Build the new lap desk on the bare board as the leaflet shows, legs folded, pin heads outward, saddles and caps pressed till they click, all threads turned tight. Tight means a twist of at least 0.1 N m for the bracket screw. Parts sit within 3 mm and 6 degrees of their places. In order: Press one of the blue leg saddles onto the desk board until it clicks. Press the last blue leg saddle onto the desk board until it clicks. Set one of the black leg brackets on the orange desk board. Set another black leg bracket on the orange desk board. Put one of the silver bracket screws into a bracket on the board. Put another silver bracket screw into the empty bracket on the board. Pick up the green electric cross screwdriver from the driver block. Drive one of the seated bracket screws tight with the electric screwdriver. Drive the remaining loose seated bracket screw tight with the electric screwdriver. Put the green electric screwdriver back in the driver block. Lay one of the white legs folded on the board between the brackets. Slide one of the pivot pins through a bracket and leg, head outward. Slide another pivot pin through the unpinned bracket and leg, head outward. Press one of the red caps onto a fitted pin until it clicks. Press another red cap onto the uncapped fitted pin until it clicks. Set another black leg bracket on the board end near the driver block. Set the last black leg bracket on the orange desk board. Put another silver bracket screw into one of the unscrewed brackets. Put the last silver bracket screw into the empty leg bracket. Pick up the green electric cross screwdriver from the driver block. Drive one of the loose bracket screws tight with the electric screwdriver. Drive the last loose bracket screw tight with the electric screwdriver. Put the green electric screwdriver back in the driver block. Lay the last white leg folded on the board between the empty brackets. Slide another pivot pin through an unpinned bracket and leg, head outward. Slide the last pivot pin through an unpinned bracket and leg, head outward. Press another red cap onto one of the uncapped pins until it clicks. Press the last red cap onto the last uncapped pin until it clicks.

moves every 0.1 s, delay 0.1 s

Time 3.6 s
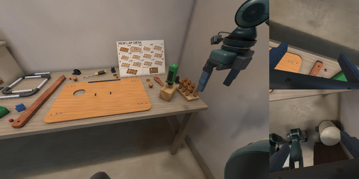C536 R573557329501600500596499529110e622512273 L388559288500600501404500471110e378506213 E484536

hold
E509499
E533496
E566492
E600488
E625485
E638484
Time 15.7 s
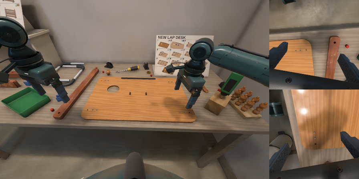C540 R556587337500600500490500600110e614544289 L426572321500600500406500534110e377536266 E500540

B525522490
B518516493
B511509495
hold
hold
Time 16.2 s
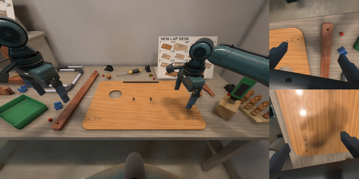C540 R556587337500600500490500600110e613544290 L426572321500600500406500534110e375536268 E500540

hold
hold
hold
L487510512499508502480
L474521525498516503460
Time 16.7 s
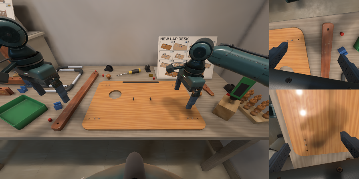C540 R556587337500600500490500600110e613544290 L426572322500600500406500535110e375536269 E500540

L468528531497519503500
L467528531497519504461
L467529530497520504500
L468530528497520504476
L470531525497519503500
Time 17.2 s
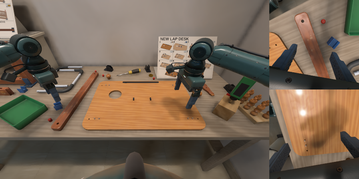C540 R556587337500600500490500600110e613544290 L409587337493600495424498564068e377540273 E500540

L473532523497519503500
L477532519497520503500e508506513
L482530514496519503500e508506511
L489518508498512502500e505503508
hold
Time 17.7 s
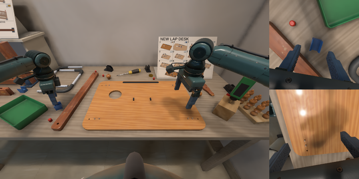C540 R556587337500600500490500600110e613544290 L397603346486598490449501586057e381545279 E500540

hold
hold
hold
hold
L499511500
L499522499500501501500
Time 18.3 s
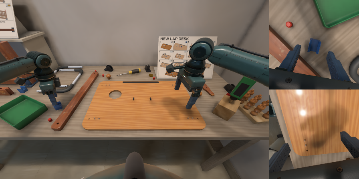C540 R556587337500600500490500600110e613544290 L397603347485599491450500587057e381544280 E500540

L498525499
L499521499
L498517499
L498514499
L498508500
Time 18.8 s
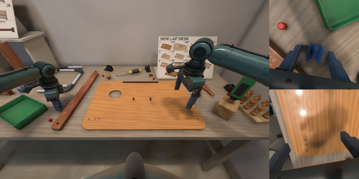C540 R556587337500600500490500600110e613544290 L396614346484598491451500587057e382548280 E500540

hold
hold
hold
L500499500500500500460
L500499500500500500460
L500500500500500500460
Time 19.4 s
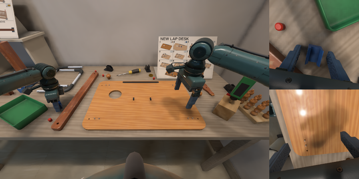C540 R556587337500600500490500600110e613544290 L395615346484598491451500587052e382549280 E500540

L500500500500500500460
L500500500500500500466
hold
hold
hold
L500491500
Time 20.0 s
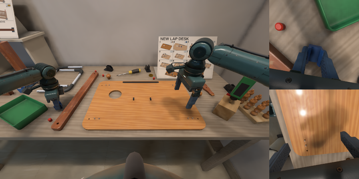C540 R556587337500600500490500600110e613544290 L395615346484598491451500587027e382549280 E500540

L502481500500501500500
L507478500500507499500
L514482500499515498500
L518485501499518497500
L520486501500519497500
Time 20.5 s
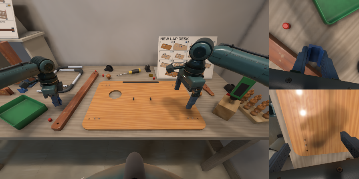C540 R556587337500600500490500600110e613544290 L399607346485599493464501593027e381547279 E500540

L521487501500519497500
L523488501500519497500e503493505
L525489501500519497500
L526489501500519498500
L527491501500519498500
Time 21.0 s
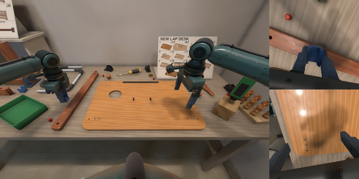C540 R556587337500600500490500600110e613544290 L411600347488599497498502600027e382544281 E500540

L528492502500519498500
L529492501500519498500
L532493501501518499500
L533494502501518499500
L534495502501519499500
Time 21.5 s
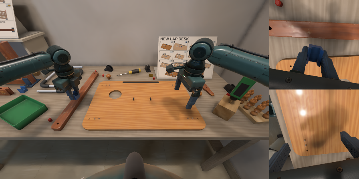C540 R556587337500600500490500600110e613544290 L427596348490600502531502595027e386543285 E500540

L535496502501519499500e513496514
L536498502501519499500e515497514
L536499503501519499500e517498514
L537500503501519499500e518500515
L538500503501519499500e519499515
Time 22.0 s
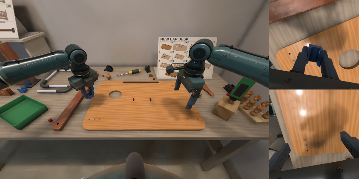C540 R556587337500600500490500600110e613544290 L445595349493600506562500578027e393543293 E500540

L538501503501519500500
L537502504502518500500
L537503504502518500500
L536504505502519500500
L536506505502519500500
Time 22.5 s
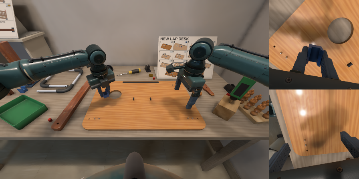C540 R556587337500600500490500600110e613544290 L465596351495599510585498553027e405542301 E500540

L536507505502519500500
L535507506502519501500
L534508506502518501500
L533510507503518501500e526502509
L532511507503519501500e526502508
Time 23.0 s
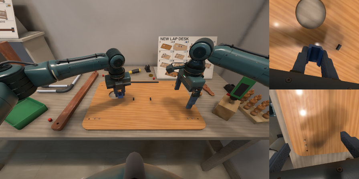C540 R556587337500600500490500600110e613544290 L484600354498599514598499521027e418545307 E500540

L530511507502518501500e524504506
L518508505501511500500e516504504
hold
L500499500
hold
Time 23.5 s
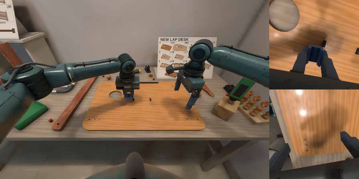C540 R556588337500600500490500600110e613544290 L493604357500599517600500501027e428547310 E500540

hold
hold
L510505507501500501500
L519510514501501502500
L518515512
L509515507
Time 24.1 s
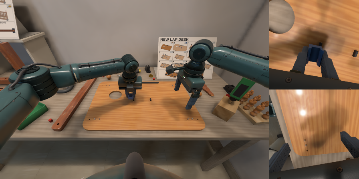C540 R556588337500600500490500600110e613544290 L497606359499598517600501500027e433548311 E500540

L503513503
L501509501
L500508500
L500507500
hold
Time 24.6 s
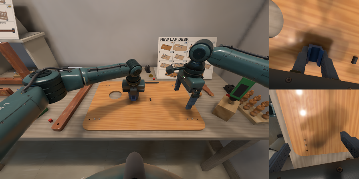C540 R556588337500600500490500600110e613544290 L500612361499598518600501500027e437551311 E500540

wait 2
L500504500
L500507500
L500509500
L499512500
L499514500
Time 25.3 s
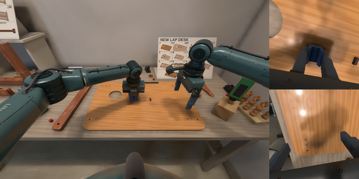C540 R556588337500600500490500600110e613544290 L500613361499598518600501500027e437552311 E500540

L499516500
L499517500
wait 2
L499509500
L499501500
L499498500
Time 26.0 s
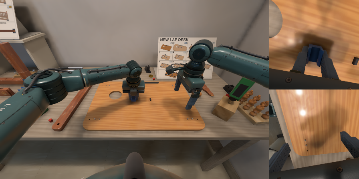C540 R556588337500600500490500600110e613544290 L500613361499598518600501500027e437552311 E500540

L500497500
L500496500
hold
hold
hold
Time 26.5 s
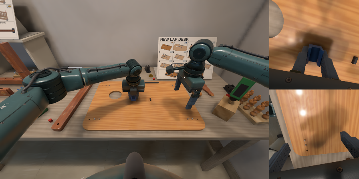C540 R556588337500600500490500600110e613544290 L500612361499598518600501500027e437551311 E500540

L500503501
L500507501
L500509500
L500509500
L500513500
L499516500
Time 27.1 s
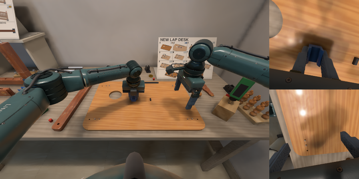C540 R556588337500600500490500600110e613544290 L500613361499598518600501500027e437552311 E500540

L499519500
L499522500
L499523500
Le502507500
hold
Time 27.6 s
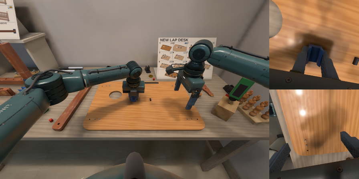C540 R556588337500600500490500600110e613544291 L500613362499598518600501500027e437553312 E500540

hold
L499517501
L499511501
L500506501
L500501501
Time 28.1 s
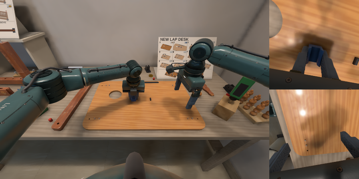C540 R556587337500600500490500600110e613544290 L500612361499598518600501500027e437551311 E500540

L500498501
L500496501
hold
hold
L500496501499500500526
hold
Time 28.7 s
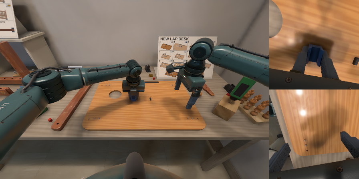C540 R556587337500600500490500600110e613544290 L500612361499598518600501500027e437551311 E500540

hold
L500500499
hold
hold
hold
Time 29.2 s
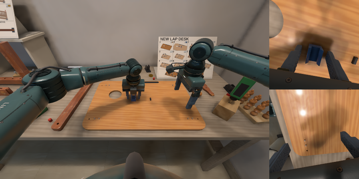C540 R556587337500600500490500600110e613544290 L500611361499598517600501500053e437550311 E500540

hold
L500485500
L500471498500499500500
L498468490499493499500
L496475480496487498500
L494480471495483497500e483489498
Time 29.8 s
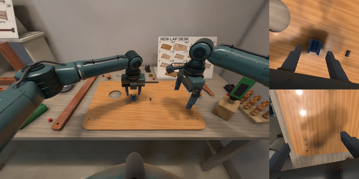C540 R556587337500600500490500600110e613544290 L499601358499599516600500506053e435546311 E500540

L493483465495482497500
L491487461495482498500
L491489458495483499500
L490492456495483499500
L490494455494483500500
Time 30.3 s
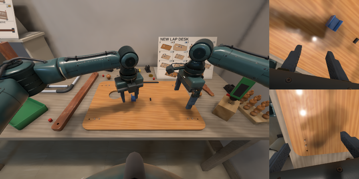C540 R556587337500600500490500600110e613544290 L495594339500600508593497537053e425543309 E500540

Re500501500 L489497453494482500500e482498494
L490497456495483500500
L493499471496489500500
L498500489
hold
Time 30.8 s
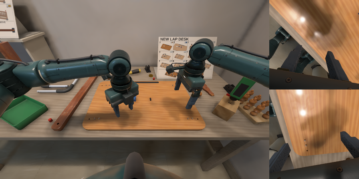C540 R556587337500600500490500600110e613544290 L491592320500600501580500560053e417542307 E500540

hold
hold
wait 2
B501502501
B502505503
B503508505
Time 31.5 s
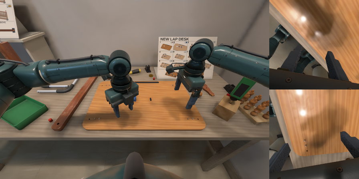C540 R556587337500600500490500600110e613544290 L491592320499600500580501560053e417543307 E500540

B505511507
B506514508
B507517510
B508519511
B510521513
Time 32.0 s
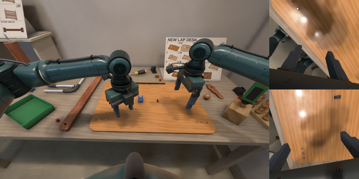C540 R556587337500600500490500600110e614544289 L491592320499600500580501560053e418543307 E500540

B511524514
B511526515
B512528516
B513530518
B514532519
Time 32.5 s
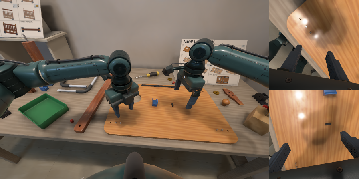C540 R556587337500600500490500600110e615544289 L491592320499600500580501560053e419543306 E500540

B514534520
B515536521
B515538522
B516538522
B516539523
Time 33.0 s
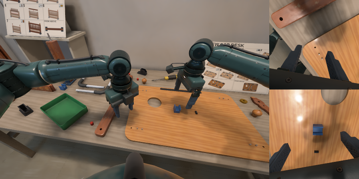C540 R556587337500600500490500600110e616544288 L491592319500600500580501560053e420542306 E500540

B517540524
B517541524
B518542524
B518542525
B517542525
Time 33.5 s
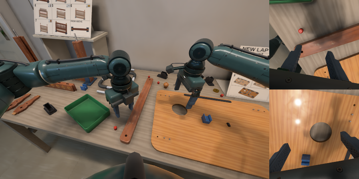C540 R556587337500600500490500600110e616544288 L491592320499600500580501560053e420543306 E500540

B517541524
B517541524
B517541524
B517541524
B517539523
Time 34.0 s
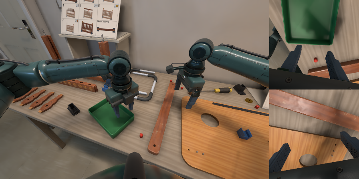C540 R556587337500600500490500600110e616544288 L491592320499600500580501560053e420543306 E500540

L500500500 B516538522
B516537522
B515536521
B515534520
B514532519
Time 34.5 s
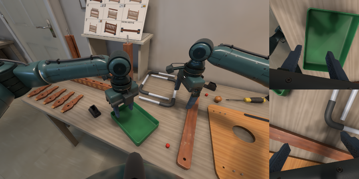C540 R556587337500600500490500600110e615544288 L491592320500600500580501560053e419542306 E500540

B513530518
B512529517
B511527516
B510524514
B509521513
